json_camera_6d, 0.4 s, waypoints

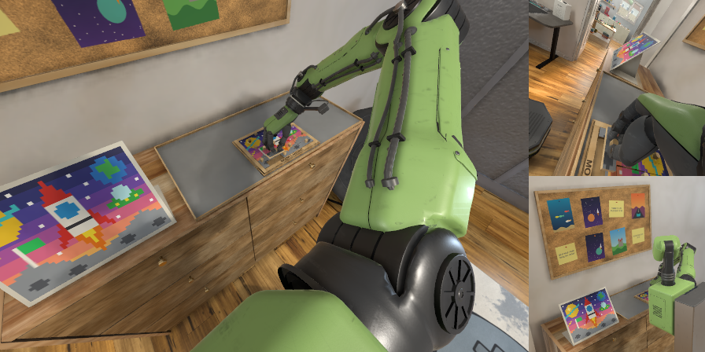R 40 -96 661, -2 68 73, -93 26 -27, 5, tips 15 37 124, 23 57 125, 6 57 125, -10 41 63. Base. Head -40 52. Camera 539, 0 -62 -79
{"arm": {"position": [0.040, -0.096, 0.661], "rotation": [0.373, 0.685, -0.626, -0.928, 0.259, -0.269], "gripper": 0.005, "thumb": [0.015, 0.037, 0.124], "index": [0.023, 0.057, 0.125], "middle": [0.006, 0.057, 0.125], "ring": [-0.010, 0.041, 0.063]}, "base": [0.000, 0.000, 0.000], "head": [-0.696, 0.908]}

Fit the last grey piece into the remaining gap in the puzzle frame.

{"arm": {"position": [0.041, -0.080, 0.679], "rotation": [0.371, 0.699, -0.611, -0.928, 0.287, -0.235], "gripper": 0.001, "thumb": [0.015, 0.039, 0.123], "index": [0.023, 0.055, 0.125], "middle": [0.006, 0.056, 0.125], "ring": [-0.010, 0.041, 0.063]}, "base": [0.000, 0.000, 0.000], "head": [-0.696, 0.908]}
